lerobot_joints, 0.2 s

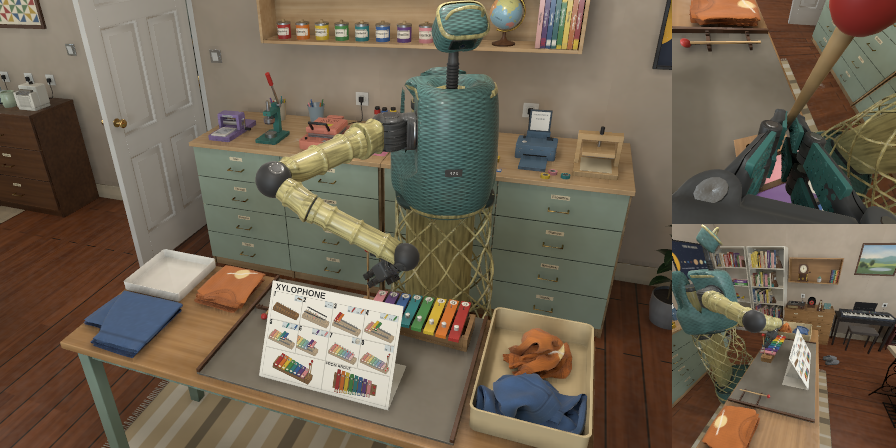R joints 89 50 62 121 98 104 32, 431 -295 167, -53 -47 -71, -65 76 0, 7. Torso joints 784. Base. Camera 2045 -275 1266, -87 -7 -48, -5 100 -5
{"j1.pos": 88.6, "j2.pos": 49.8, "j3.pos": 61.7, "j4.pos": 121.4, "j5.pos": 97.9, "j6.pos": 104.5, "j7.pos": 32.2, "grip.pos": 6, "t1.pos": 784.3, "forward.pos": 0.0, "left.pos": 0.0, "turn_left.pos": 0.0}

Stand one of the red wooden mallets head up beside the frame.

{"j1.pos": 88.4, "j2.pos": 50.1, "j3.pos": 61.4, "j4.pos": 121.6, "j5.pos": 97.5, "j6.pos": 104.2, "j7.pos": 32.1, "grip.pos": 0, "t1.pos": 784.3, "forward.pos": -0.1, "left.pos": 0.0, "turn_left.pos": 0.0}
